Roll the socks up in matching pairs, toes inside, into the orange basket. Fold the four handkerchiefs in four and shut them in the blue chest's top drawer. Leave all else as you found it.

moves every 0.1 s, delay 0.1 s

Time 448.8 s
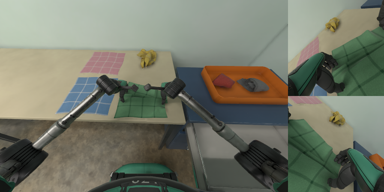C552 R531621343500600501509499600057t515507624i521578625m504579624r488579622l472581610e591591261 L476621348500600502491502400058t516494623i521421625m504421625r487420622l472418610e416589261 E500545

Rt500496500i500510500m500510501r500505500l500505500 Li500491499m500492500r500496500
R500505500500500500500t500497500i500509500m500509501r500505500l500505500 Lt500504500i500493499m500492500r500496500l500496500
Rt500497500i500504500m500509500r500505500 Lt500504500i500497500m500493500r500496500
Rt500496500m500509500r500505500l501503499 Lt500505500m500493500r500495500l501498500
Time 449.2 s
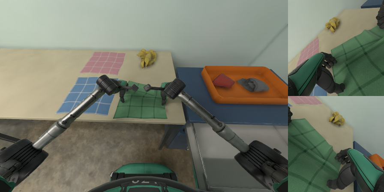C552 R531621343500600502510498600071t515503624i521589625m504589625r488585622l472588610e591591260 L476621348500600502491502400069t516496624i521411625m504412625r487415622l472412610e416588261 E500545

Rm500507500r500504500l501503499 L499505500t500506500m500493500r500496500l500497499
R500504500t500496500i500501500m500505500r500504500l500504499 Lr500497500
Rt500496500i500503500m500505500r500504500l499505498 Lt500507500i500497500m500495500r500496500l500495498
Rt500498500m500503500 L500505499m500495501
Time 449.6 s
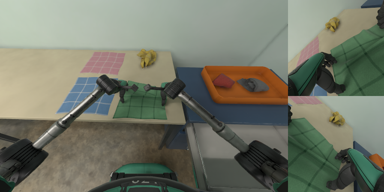C552 R531621343500600502510498600077t515500624i521590625m504595625r487590622l473590609e591591260 L476621348500600502491502400075t515498624i521411625m504407625r487410622l472410609e416588261 E500545

Rl500503499 Ll500497499
Rt500503500i500498500r500498500l500501500 Lt500504500m500498501
Rt500509501i500496500m500498501r500496500l500499500
Rt501514501i500493500m500495501r500496500 Lm501497500
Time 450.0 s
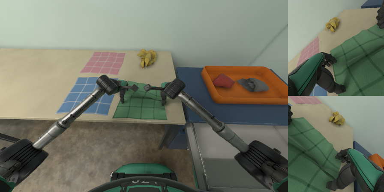C552 R531621343500600502510498600080t515499624i521591625m504598625r487591622l473592608e591591260 L476621348500600502491502400079t515500624i521408625m504405625r487407622l473406608e416589261 E500545

R500504500r500497500l500498501 Lt500496500i500504500m500501500r500505500l500504502
R500501500t501521500i500491500m500492500r500497500 L500502499t501481500i500511501m500505500
R500496500t501523498i500490500m500491500r500496500l500497500 L500497499t502465497i499519500m500510500
R500491501501500500500t501515499m500492500r500495500l500494500 L499492500t503458492i499522498m500514499r500504500l500503501
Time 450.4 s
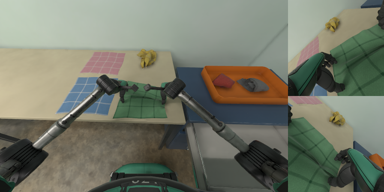C552 R531620343500600501509499600056t515515625i521581625m504591625r488587622l473589609e591591260 L476621348500600501491501400064t515491625i521416626m504408625r487412622l472410609e416588261 E500545

R500487501t500486500i500508500m500498500r500502500l500502500 L500488500t500507500i500497500m500507500r500504500l500506500
R500490500t499480501i500513500m500503500r500505500l500506499 L500490499t499528502i501484500m500496500r500498500l500498499
Li501483501r500496500
R500499500i500504500 Lr500496500
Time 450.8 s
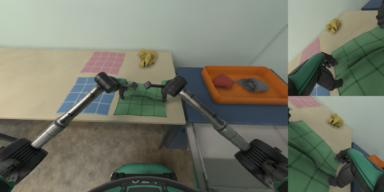C552 R531617343500600502509498600065t515508625i521587625m504588625r488588622l473591609e591590261 L476617347500600502491502400058t515488625i521415625m504414625r487413622l472411609e416588261 E500545

Rr500501500
hold
Rt500501500i500499500m500499500r500499500l500497501 Lt500498500i500499499m500501500r500501500l500502501
R499500499t500507500i500494500m500493500r500493500l500491501 Lt500497500r500503500
R499501498500499500500t500511500i500489500m500488500r500488500l500487501 L499500500500499500500t500491500i500502500m500502500
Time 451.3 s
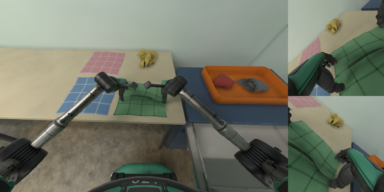C552 R531616343500600502509498600069t515505624i521589626m504589625r487589622l473591609e591590261 L476617347500600502491502400069t515495624i521411626m504411625r487411622l472409608e416588261 E500545

R498501497500498500500t500511500i500488500m500488500r500488500l500489500 L498501500500498500500t500499500i500503500m500502500
R498501496500497500500t500501500i500497500m500497500r500495500l500498500 L498501500500497500500
R498501496t501513498i500494499m500497499r500496500l500498500 L498500500
R498501497500498500500t500501500i500496500m500497500r500497500l500498500 L498500500500498500500
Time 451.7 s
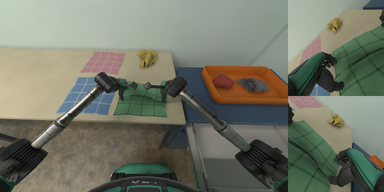C552 R531617342500600502507498600047t515515625i521578626m504577625r488577622l473578610e591590260 L475618347500600502493502400063t515491624i521413625m504413625r487413622l472411609e416588261 E500545

R498501497500498500500t500503500i500496500m500496500 L498501500500498500500
R498501497500498500500t501512498i500493499m500496500r500495500l500495500 L499501500500498500500
R498501497500498500500t500499500i500499500m500499500r500498500l500499500 L499501501500498500500
R498501497500498500500t500498500r500501500l500501500 L498501501500498500500
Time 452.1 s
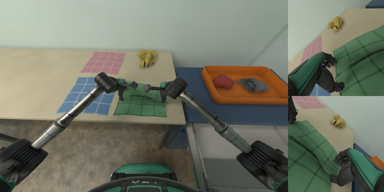C552 R530617341500600502504498600035t515523624i521572625m504574625r488573622l473575610e592590260 L474618347500600502496502400064t515492624i521413625m504413625r487413622l472411609e416588260 E500545

R498501497500498500500 L498500500500498500500
R499501497500498500500 L498500500500498500500
R499501497500498500500 L498500500500498500500
R498501497500498500500 L498501500500498500500
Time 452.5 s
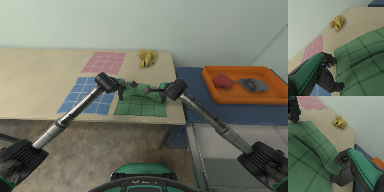C552 R529618339500600502501498600037t515521624i521573625m504573625r488574622l472576610e592590259 L473618348500600502499502400064t515492624i521413625m504413625r487413622l472411609e416589260 E500545

hold
R499500499500499500500
hold
hold
R500501500 L500501500
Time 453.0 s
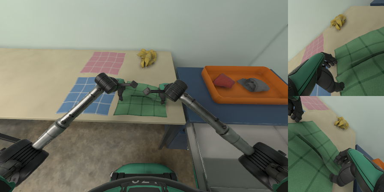C552 R528618339500600502499498600037t515521624i521573625m504573625r488574622l472576610e593590258 L473618348500600502501502400064t515492624i521413625m504413625r487413622l472411609e416589260 E500545

R500503500 L501503500501499501500
R500504500 L501504500
R500503499 L500504499
R500502499
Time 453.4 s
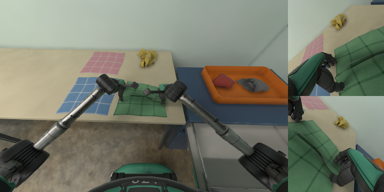C552 R528619339500600502499498600037t515521624i521573625m504573625r488574622l472576610e593590258 L473620348499600503502503400064t515492624i521413625m504413625r487413622l472411609e417589260 E500545

L500501500
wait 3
R500500500 L500500500
R500501500 L500501500
L500502500
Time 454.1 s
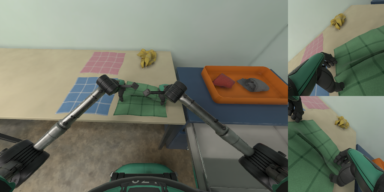C552 R529620339500600502499498600037t515521624i521573625m504573625r488574622l472576610e593591258 L473620348499600503502503400064t515492624i521413625m504413625r487413622l472411609e417589260 E500545

R500502500
L500501499
R500501500 L500501499
R500501500 L500502500
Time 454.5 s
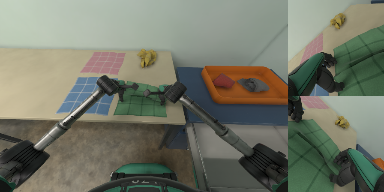C552 R529621339500600502499498600037t515521624i521573625m504573625r488574622l472576610e593591258 L473621348499600503502503400064t515492624i521413625m504413625r487413622l472411609e417589260 E500545

R500502500
L500502500
hold
Rt500499501
hold
Lt500500501
hold
